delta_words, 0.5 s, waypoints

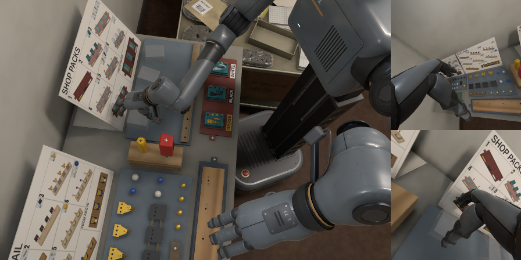R -160 1026 453, -2 100 0, -98 -2 19, 92, tips 17 -8 124, 29 101 124, 6 101 125, -13 40 66. L 120 540 43, 0 100 0, 94 0 34, 96, tips 17 13 122, 29 -106 123, 6 -107 125, -18 -107 121. Base. Camera 1097, 5 93 36, 100 -6 0

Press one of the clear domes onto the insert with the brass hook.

R right 3 down 28 near 3 tipaway 0 open 1t500500500i500500500m500500500r500500500 L right 0 B500500500
